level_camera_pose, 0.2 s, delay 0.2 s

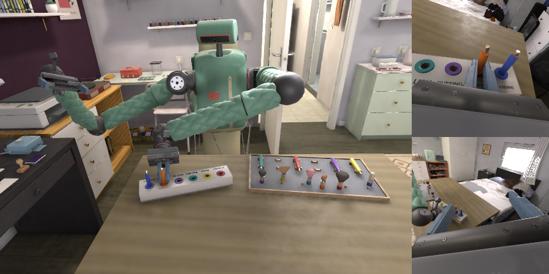R -481 203 805, 66 7 -74, -68 -37 -64, 110. L -171 497 671, 10 36 -93, -99 0 -11, 12. Base. Camera 555, -2 46 89, 100 5 0
R380551451566507426432463436110 L457624418510536407401500489012 B500500500

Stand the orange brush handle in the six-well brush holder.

L457624418510536407401500489033
